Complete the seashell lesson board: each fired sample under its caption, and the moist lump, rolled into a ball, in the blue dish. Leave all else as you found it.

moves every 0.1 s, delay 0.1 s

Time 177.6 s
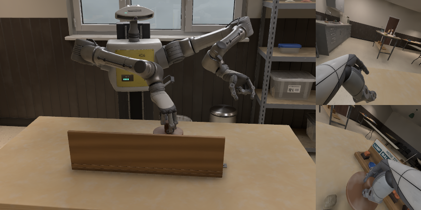C520 R513624526502600499540499409019t516532634i526566635m507569635r489547560e423559586 L598608571509568427401500487035t513485634i516413635m506453580r489457571e614546670

R500500507499500501500t492531487
R504500522497500504500t492531487
R507501534496500506500t492531487
R508505538496500507500t492532487
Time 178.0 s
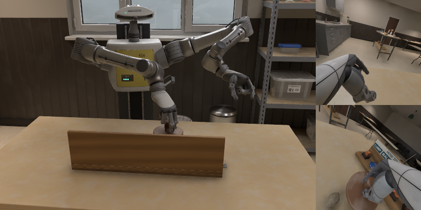C520 R514625529500600497541498409019t516532633i526566635m507569635r489547560e424557587 L598608571509568428401500487035t513485634i516413635m506453580r489457571e614546669

R506510531497500506500t492531487
R503516518498500504500t492531487
R499515509502500500500t492531487
R496509510507500496500t492531487
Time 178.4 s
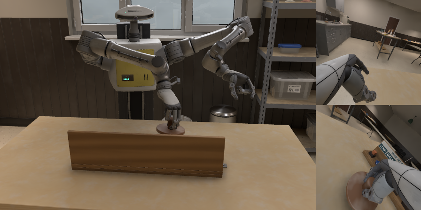C520 R517629541492599492541496409019t516532633i526566635m507569635r489547560e429552589 L598608571509568427401500487035t513485634i516413635m506453580r489457571e614546669

R497507515509500493500t492532487
R505507519507500491500t491531487e491506497
R514506519504499491500t491531487e500507498
R521505517502500491500t491531487e506508499
